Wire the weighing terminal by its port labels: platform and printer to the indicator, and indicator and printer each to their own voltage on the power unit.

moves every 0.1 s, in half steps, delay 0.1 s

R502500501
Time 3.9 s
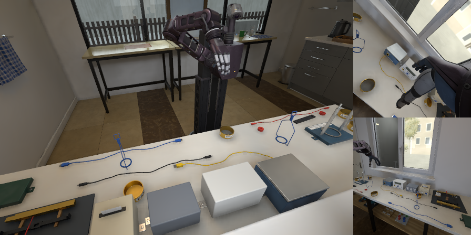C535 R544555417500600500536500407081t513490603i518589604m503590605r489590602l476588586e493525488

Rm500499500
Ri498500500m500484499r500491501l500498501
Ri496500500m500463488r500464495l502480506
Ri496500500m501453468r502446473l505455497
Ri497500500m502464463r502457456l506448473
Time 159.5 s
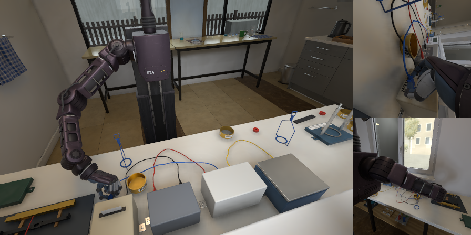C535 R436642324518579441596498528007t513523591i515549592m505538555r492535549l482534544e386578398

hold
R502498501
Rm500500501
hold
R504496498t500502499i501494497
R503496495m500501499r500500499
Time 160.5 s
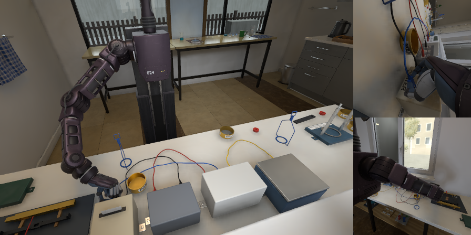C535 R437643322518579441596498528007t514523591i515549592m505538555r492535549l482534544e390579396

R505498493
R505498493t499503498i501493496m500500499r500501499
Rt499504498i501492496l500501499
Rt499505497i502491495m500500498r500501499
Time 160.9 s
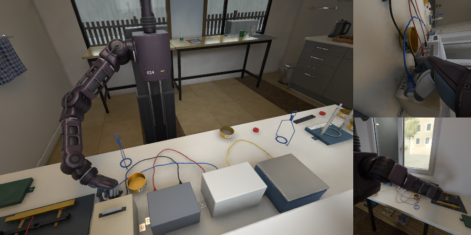C535 R437643321518579441596498528007t515523591i515549592m505538555r492535549l482534544e392579395

Rt499506497i502490495
Rt499507496i502490494r499500499
hold
hold
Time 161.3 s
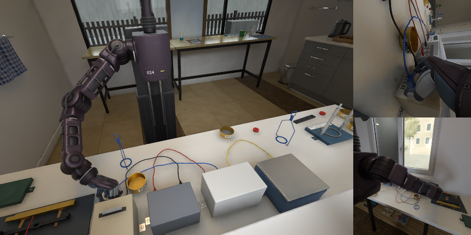C535 R437643321518579441596498528007t515524591i515549592m505538553r492536548l482535543e392579395

Ri502489494
hold
Rt500513493i504484489m500500501
R501498496t501521487i505478482
Rt501525484i506476478
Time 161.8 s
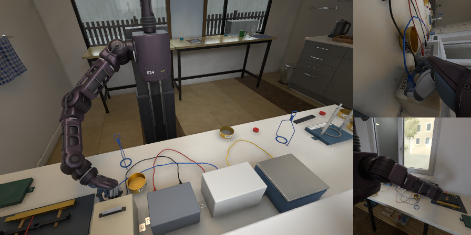C535 R437643321518579441596498528007t515524591i515549592m505538553r491536547l481535543e392579395

R501498496t502526483i507474478m500500499
R501500496i506474478
R501500496t502525483
R499498494
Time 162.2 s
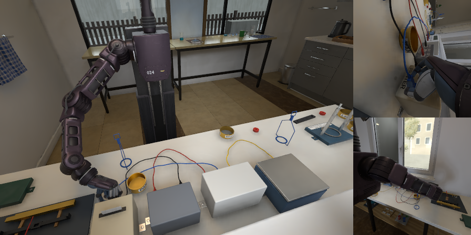C535 R437643321518579441596498528006t515525591i515549592m505538553r491536547l481535543e392579395

R501500488
R503500485
R504500481
R505500479
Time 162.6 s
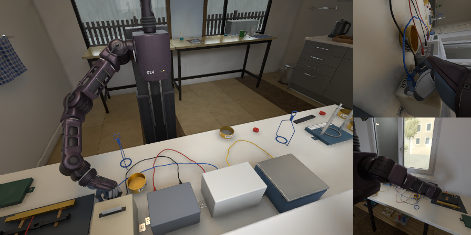C535 R437643320518579442596498528006t516525591i516550593m505537553r491536547l481535543e393580395

R505500479
R504502483
Rt502524483i506473478
hold
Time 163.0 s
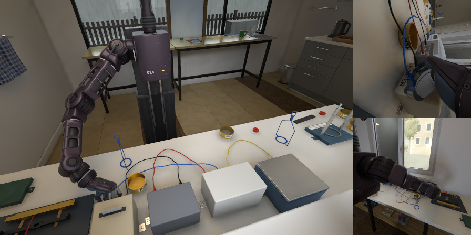C535 R437643318519579442596498528006t516526591i515551593m505537553r491536547l481535543e396580393

R503502485
hold
R504502488t501515492i503482490
R502500497t500501500i500498500
R502498501500500500500t500498500i500502500
R500498503t500496500i500504500
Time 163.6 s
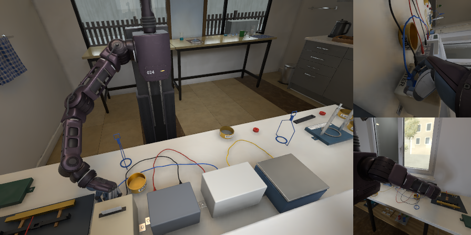C535 R437643318518579441596499528006t517526591i515551593m505537553r491536547l481535543e395580393

R501488506t498492500i499510499m500500502r500500501l500500501
R500466514t497491501i498510499m500500505l500499503
R495444528t497491501i498509499m500498506r500498505l501498504
R488428545t498487504i498516505m500499506r500499503e424446527
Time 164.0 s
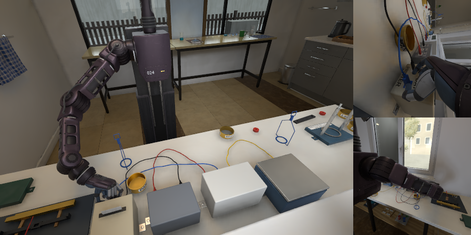C535 R437636321518579441596499528021t514516591i514562592m505537557r491535549l481534546e388576396

R483422562t499486510i499520513m500500505r501497504l500500502
R481424575t499481512i499523511r501499503l500500501
R482426581t502483508l500500501
R481430579t500489502r500501503l501499502
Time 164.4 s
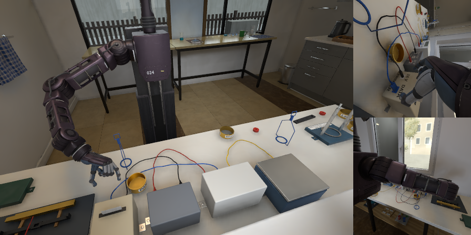C535 R433622333518579441596499528051t513498604i512586604m505537562r492533553l482534548e374566403

R483440569t499495499i501501500
R488454552
R494472533l500500501
R500488514
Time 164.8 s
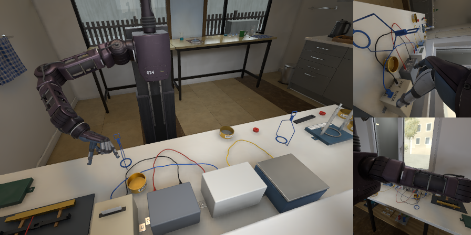C535 R429611347518579441596499528061t513490603i513589604m505537562r492534556l482533550e363555413

hold
hold
hold
hold
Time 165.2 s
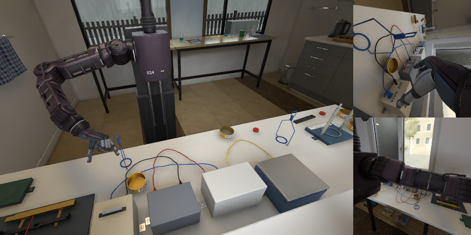C535 R429610347519579442596498528061t513490603i513589604m505537562r492534556l482533550e362554415

hold
hold
hold
hold
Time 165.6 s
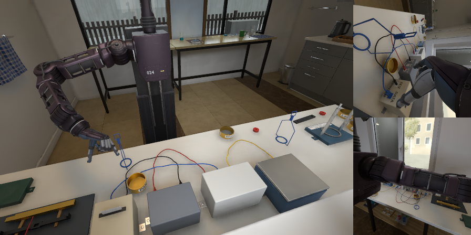C535 R429610347519579442596498528061t513490603i513589604m505537562r492534556l482533550e362554415

hold
hold
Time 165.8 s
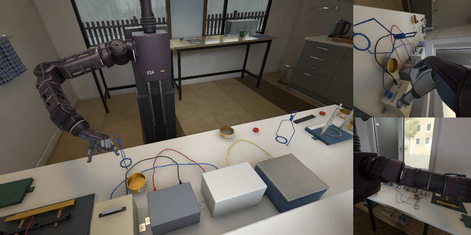C535 R429610347519579442596498528061t513490603i513589604m505537562r492534556l482533550e362554415

hold
hold
hold
hold
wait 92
done
